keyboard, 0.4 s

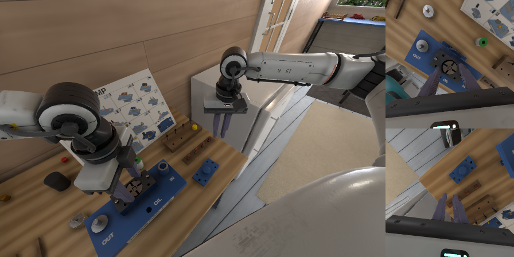R 98 393 351, 0 100 0, -100 0 0, 18. L -165 380 153, 0 100 0, -1 0 100, 54. Base. Camera 1310, 0 72 70, 100 0 0

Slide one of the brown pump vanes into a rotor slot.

R> a66 f20 s12 e26 L> a43 r61 w11
